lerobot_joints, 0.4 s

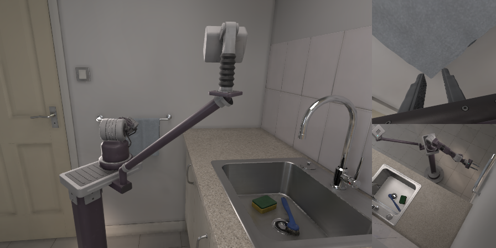R joints -40 99 38 98 -7 -87 -8, 396 490 771, 58 78 -22, 60 -60 -53, 31. Camera -315 -684 1359, 76 60 -27, 62 -78 2
{"j1.pos": -40.5, "j2.pos": 99.1, "j3.pos": 38.2, "j4.pos": 97.8, "j5.pos": -7.3, "j6.pos": -87.0, "j7.pos": -8.1, "grip.pos": 28}

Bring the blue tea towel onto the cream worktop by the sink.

{"j1.pos": -40.7, "j2.pos": 98.9, "j3.pos": 38.7, "j4.pos": 94.1, "j5.pos": -6.9, "j6.pos": -83.3, "j7.pos": -8.0, "grip.pos": 28}
